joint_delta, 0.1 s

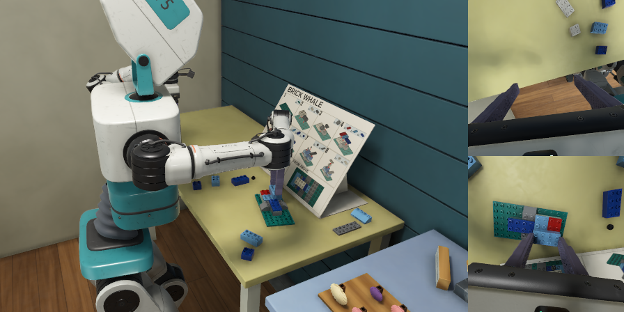R joints 87 0 -95 65 -90 84 -106, 507 38 843, 0 0 -100, 17 99 0, 56. L joints 114 112 -88 134 -79 113 -155, 220 440 972, 0 0 -100, 0 -100 0, 128. Torso joints 323. Base. Camera -36 -1030 1569, 30 84 -45, 94 -33 1

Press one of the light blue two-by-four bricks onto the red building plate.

R498501500498501500495515 B500500500
